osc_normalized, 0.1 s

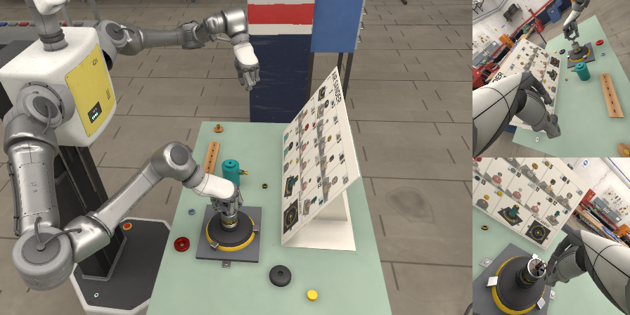R 578 -268 128, 8 0 -100, 100 -3 8, 0, tips 18 43 122, 20 58 123, 7 49 68, -11 46 61. L 572 218 234, 0 0 -100, -54 84 0, 14, tips 16 -29 122, 18 -72 124, 7 -47 80, -11 -43 72. Base. Camera 729 -917 910, -13 74 -66, 99 14 -4

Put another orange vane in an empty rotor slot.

[0.000, 0.000, 0.000, 0.000, 0.000, 0.000, 1.00, 0.000, 0.000, 0.000, 0.000, 0.000, 0.000, 0.000, 0.000, 0.000, 0.000, 0.000, 0.000, 0.000, 0.000, 0.000, 0.000, 0.000, 0.000, 0.73, 0.000, 0.000, 0.000, 0.000, 0.000, 0.000, 0.000, 0.000, 0.000, 0.000, 0.000, 0.000, 0.000, 0.000, 0.000]
